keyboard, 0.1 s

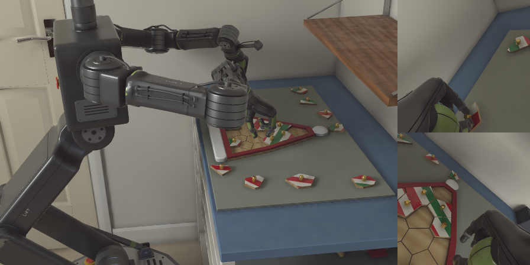R 156 685 1367, 0 100 1, 100 0 9, 12, tips 15 28 124, 15 66 126, 7 43 74, -10 40 66, -22 39 59. L 127 684 1798, -1 100 0, -36 0 -93, 0, tips 15 -35 124, 16 -56 126, 6 -44 67, -9 -40 59, -21 -40 53. Base. Camera 757, -2 44 90, 100 4 0

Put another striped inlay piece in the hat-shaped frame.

R> d12 f1 s24 e4 x1 L> s25 e7 x1
